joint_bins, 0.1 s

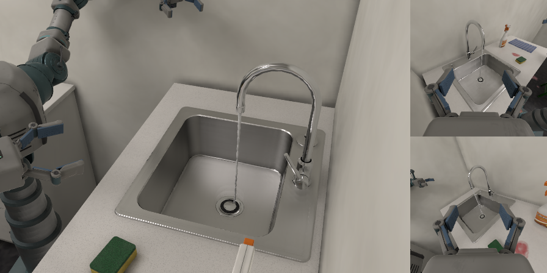R joints 51 53 19 127 -82 79 24, 406 -274 364, 68 72 -13, 68 -69 -26, 84. L joints 32 115 -14 98 -4 53 -63, 453 406 359, 64 -73 -26, -75 -66 1, 96. Torso joints 291. Camera 736 -746 791, -15 78 -61, 98 19 0

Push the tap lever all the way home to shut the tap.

145 131 104 133 113 126 151 186 127 128 129 128 128 128 128 255 128
